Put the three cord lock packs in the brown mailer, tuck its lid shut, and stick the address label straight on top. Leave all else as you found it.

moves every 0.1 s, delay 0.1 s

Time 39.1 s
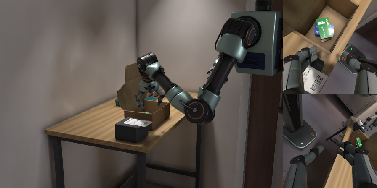C514 R596587673467570437415449487033t500474645i512524647m488524647e696563703 L509600612504591542599491509065t500542645i512459646m488460646e555588544

B495503554
B496502545
B497501532
B498501519
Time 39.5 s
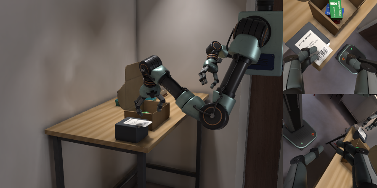C514 R585587663478570433418449474033t500474645i512524647m488524647e677563709 L508600589498590543597491524065t500542645i512459646m488460646e565588528

hold
hold
hold
hold
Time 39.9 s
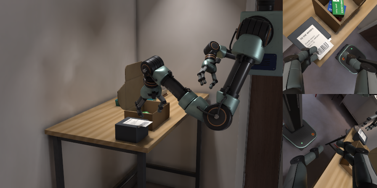C514 R584587662479570432418449473033t500474645i512524647m488524647e673563710 L508600586497591542596491526065t500542645i512459646m488460646e568588525

hold
R490496503496503499500 L502499504501503500500t500497500i500503500m500503500
R478492507492507498500 L503498510502505501500t500489500i500511500m500511500
R466488511488511496500 L503498516503508501500t500488500i500512500m500512500
